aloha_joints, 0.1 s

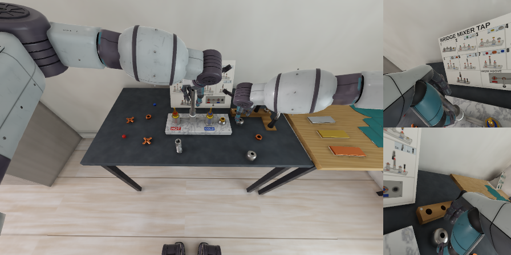R joints 118 47 -118 106 49 -82 121, 740 -292 851, 1 -1 -100, 63 -77 2, 60, tips 21 18 153, 34 98 154, 9 99 155. L joints 122 24 -105 107 60 -95 126, 721 -1 982, 4 -5 -100, -76 -65 0, 42, tips 21 -27 153, 33 -89 154, 9 -90 154. Torso joints 457. Base. Head 1 52. Camera 204 1 1408, 62 1 -78, 2 -100 0
[2.134, 0.413, -1.830, 1.869, 1.052, -1.662, 2.201, 0.35, 0.021, -0.027, 0.153, 0.033, -0.089, 0.154, 0.009, -0.090, 0.154, 2.066, 0.822, -2.052, 1.855, 0.852, -1.433, 2.113, 0.50, 0.021, 0.018, 0.153, 0.034, 0.098, 0.154, 0.009, 0.099, 0.155, 0.457, 0.000, 0.000, 0.000, 0.017, 0.901]

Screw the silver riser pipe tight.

[2.124, 0.435, -1.833, 1.908, 1.002, -1.645, 2.302, 0.43, 0.021, -0.022, 0.154, 0.033, -0.094, 0.155, 0.009, -0.095, 0.154, 2.067, 0.823, -2.052, 1.854, 0.853, -1.432, 2.112, 0.50, 0.021, 0.018, 0.153, 0.034, 0.098, 0.154, 0.009, 0.098, 0.155, 0.457, 0.000, 0.000, 0.000, 0.017, 0.901]
